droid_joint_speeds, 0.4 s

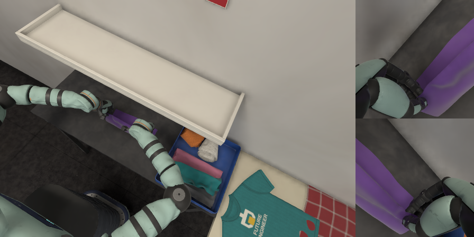R joints 82 48 -73 94 86 -87 93, 566 -119 883, -21 0 -98, 98 -1 -21, 0, tips 14 35 102, 17 48 104, 3 48 104. L joints 84 48 -75 94 87 -86 94, 565 112 883, -21 0 -98, -98 0 21, 0, tips 14 -35 102, 18 -48 104, 3 -47 104. Torso joints 216. Base. Camera 274 -325 1776, 45 11 -89, 45 -88 12

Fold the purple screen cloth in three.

[0.02, -0.19, 0.03, -0.49, 0.20, 0.02, -0.35, 1.00, 0.000, 0.000, 0.000, 0.000, 0.000, 0.000, 0.000, 0.000, 0.000, 0.01, -0.18, 0.04, -0.47, 0.20, 0.03, -0.36, 1.00, 0.000, 0.000, 0.000, 0.000, 0.000, 0.000, 0.000, 0.000, 0.000, 0.000, 0.000, 0.000, 0.000]
